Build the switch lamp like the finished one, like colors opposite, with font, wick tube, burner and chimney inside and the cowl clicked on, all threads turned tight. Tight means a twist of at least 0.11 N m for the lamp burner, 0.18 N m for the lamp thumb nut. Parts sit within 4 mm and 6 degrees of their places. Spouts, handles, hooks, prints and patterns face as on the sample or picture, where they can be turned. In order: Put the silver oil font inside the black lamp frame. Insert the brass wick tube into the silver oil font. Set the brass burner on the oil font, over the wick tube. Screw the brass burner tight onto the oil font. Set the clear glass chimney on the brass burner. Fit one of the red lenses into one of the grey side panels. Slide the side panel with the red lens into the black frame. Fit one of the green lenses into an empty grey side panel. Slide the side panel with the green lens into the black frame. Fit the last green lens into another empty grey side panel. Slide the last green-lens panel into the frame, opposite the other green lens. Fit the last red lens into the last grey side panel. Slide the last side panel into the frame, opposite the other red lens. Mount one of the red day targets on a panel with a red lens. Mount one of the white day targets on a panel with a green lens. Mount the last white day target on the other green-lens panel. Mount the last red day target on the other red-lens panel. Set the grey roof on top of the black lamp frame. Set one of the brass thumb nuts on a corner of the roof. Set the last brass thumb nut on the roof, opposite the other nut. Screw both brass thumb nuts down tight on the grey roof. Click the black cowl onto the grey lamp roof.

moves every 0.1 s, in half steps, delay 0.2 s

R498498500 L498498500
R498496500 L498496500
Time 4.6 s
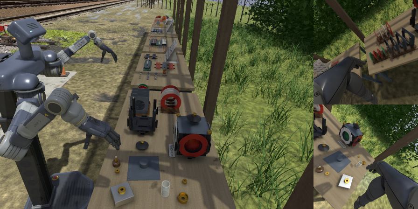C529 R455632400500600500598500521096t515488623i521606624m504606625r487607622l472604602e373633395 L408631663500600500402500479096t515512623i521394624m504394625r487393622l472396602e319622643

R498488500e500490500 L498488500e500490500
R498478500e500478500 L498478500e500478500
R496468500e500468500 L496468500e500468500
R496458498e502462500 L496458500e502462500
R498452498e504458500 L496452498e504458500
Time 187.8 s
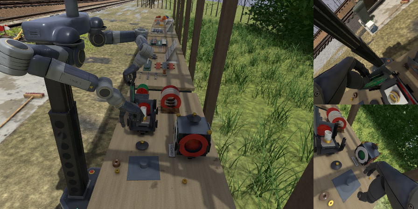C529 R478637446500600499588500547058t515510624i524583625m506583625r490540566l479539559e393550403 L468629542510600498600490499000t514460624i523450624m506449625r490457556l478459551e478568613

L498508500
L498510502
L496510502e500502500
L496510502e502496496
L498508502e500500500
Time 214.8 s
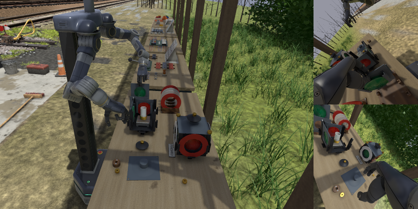C529 R461637447500600500588500547058t515510624i524583625m506583625r490540566l479539559e399619485 L478652603501599490502510599000t515458624i524447625m506447624r490458556l478459551e455585704

L517414460500470500500
L521432452500464500500
L523450448500462500500
L521464448500460500500
L521474450498460500500
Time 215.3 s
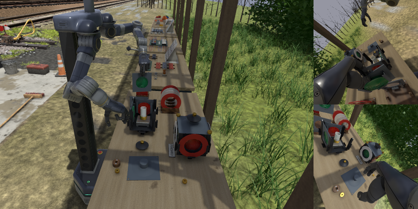C529 R461637447500600500588500547058t515510624i524583625m506583625r490540566l479539559e399619485 L483630593502600491478510597000t515458624i524447625m506447624r490458556l478459551e463567700

L521480450498460502500
L523484450498460502500
L523486448500460500500e549514427
L523488448500462500500e546504419
L523488450500462500500
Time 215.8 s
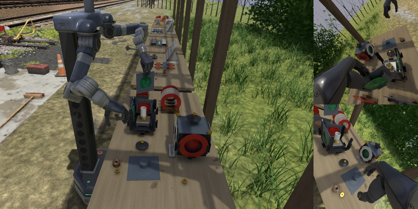C529 R461637446500600500588500547058t515510624i524583625m506583625r490540566l479539559e399619485 L489624579505600492444509583000t515458624i524447625m506447624r490458556l478459551e476567685

L521488450500462500500t510448458i492530481r500499499l500499500
L521488450500462500500
L521488450500462500500
L521488450500462498500
L521488450500462498500e512490406
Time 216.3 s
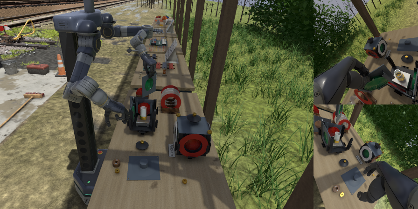C529 R461637446500600500588500547058t515510624i524583625m506583625r490540566l479539559e399619485 L496622564507600495419509558000t515458624i523447625m506447624r490457556l478458551e486568663

L523486450500462500500e504486408
L523486450500462500500
L521488450500462500500
L519490452500464500500
L517502460500468500500
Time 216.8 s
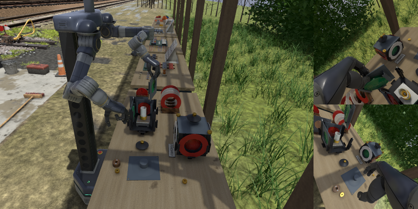C529 R461637446500600500588500547058t515510624i524583625m506583625r490540566l479539559e399619485 L503619550508600498404508525000t515458624i523447625m506447624r490457556l478458551e489567638

L515514468500474498500
L508528482500484498500
L502534494e494514482
Re500496496 L498524502500498500500e496508490
Le498504496
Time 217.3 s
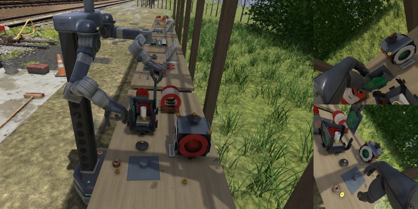C529 R461637446500600500588500547058t515510624i524583625m506583625r490540566l479539559e399619486 L507623540508600500400508502000t515458624i523447625m506447624r490457556l478458551e485569620

L498498504
hold
L498496502
hold
hold
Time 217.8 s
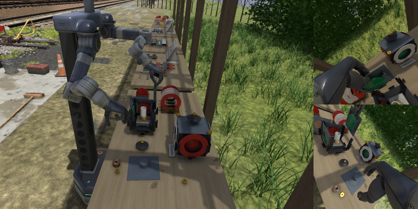C529 R461637446500600500588500547058t515510624i524583625m506583625r490540566l479539559e399619485 L508626540508600500400508501000t515458624i523447625m506447624r490457556l478458551e485571620

L498494504
hold
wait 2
L496500502
L496504502
L496508504498502502500
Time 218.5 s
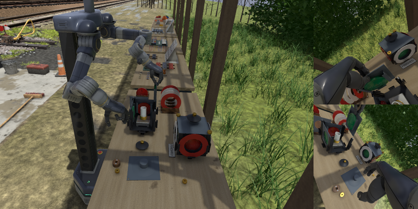C529 R461637446500600500588500547058t515510624i524583625m506583625r490540566l479539559e399619485 L508625541508600500400508501000t515458624i523447625m506447624r490457556l478458551e485571620

L496510504t510449459m497528479
L496508504
L496508504500500502500
L496508502
L496508502
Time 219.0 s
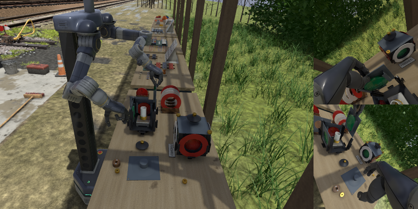C529 R461637446500600500588500547058t515510624i524583625m506583625r490540566l479539559e399619485 L507628541507600499400507502000t515458624i523447625m506447624r490457556l478458551e485572620

L496508502498500500500
L498508504e500500500
L498508504
L498506504
L496504502
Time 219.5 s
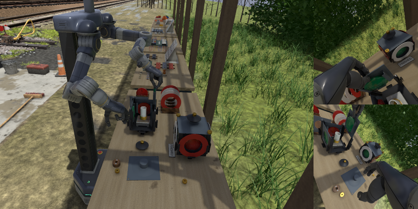C529 R461637446500600500588500547058t515510624i524583625m506583625r490540566l479539559e399619485 L507631541506600499400506502000t515458624i523447625m506447624r490457556l478458551e485574620

hold
hold
hold
hold
hold
L498498504
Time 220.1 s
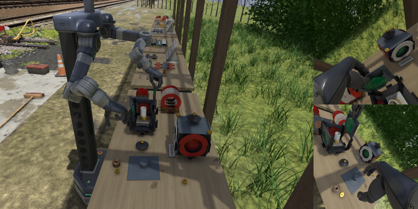C529 R461637446500600500588500547058t515510624i524583625m506583625r490540566l479539559e399619485 L507632541506600499400506502000t515458624i523447625m506447624r490457556l478458551e485574620

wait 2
L496496504
Lt510449460i492531480
L498500504
L498514502
L496532502
L496550502500502500500
L498564502e494528496
L498570502e492528492
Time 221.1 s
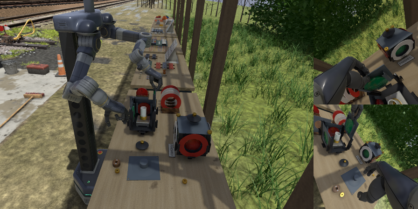C529 R461637446500600500588500547058t515510624i524583625m506583625r490540566l479539559e399619485 L507636541506600499400506502000t515458624i524448625m506447624r490457556l478458551e484576620

L496572504e488538488
L496574504e486540490
L496570502e486536488
L496556502e488528488
L496538502e490520492
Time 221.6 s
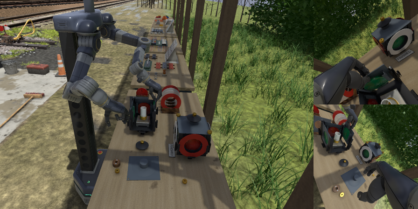C529 R461637446500600500588500547058t515510624i524583625m506583625r490540566l479539559e399619485 L507656541506600499400506503000t515458624i524448625m506447624r490457556l478458551e482586619

L496524502e492514494
L496516504e494510494
L496508504e498502496
Le498502496
hold
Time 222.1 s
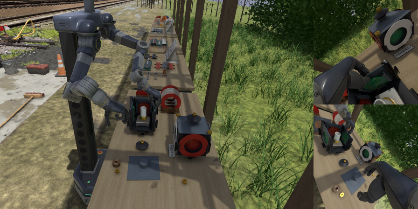C529 R461637446500600500588500547058t515510624i524583625m506583625r490540566l479539559e399619485 L507667541506600499400506503000t515458624i524448625m506447624r490457556l478458551e480591617

hold
Lt506458474i494524486m498522485
L496498502t501484494i498509497m499508496
Lt500501500i500499500m500499500
Lt500502500i500498500m500498500
Lt500503499i500497499m500497499
